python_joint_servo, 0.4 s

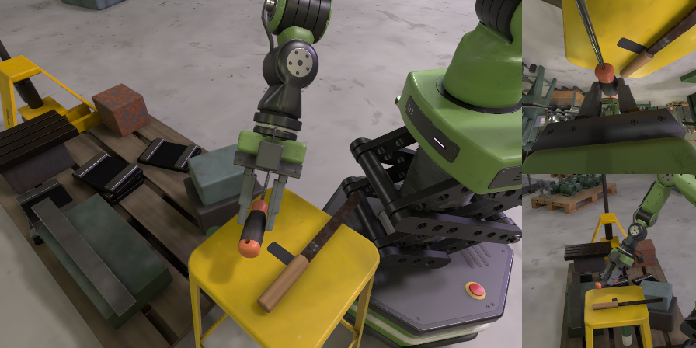R joints 6 52 13 110 -24 -3 -69, 480 178 673, 33 56 -76, -93 35 -14, 30. Torso joints 12. Camera 515 466 1056, -11 -70 -71, -99 17 -2
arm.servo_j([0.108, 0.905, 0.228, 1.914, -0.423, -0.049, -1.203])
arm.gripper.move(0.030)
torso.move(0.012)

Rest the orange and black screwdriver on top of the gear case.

arm.servo_j([0.136, 0.899, 0.217, 1.931, -0.428, -0.066, -1.197])
arm.gripper.move(0.001)
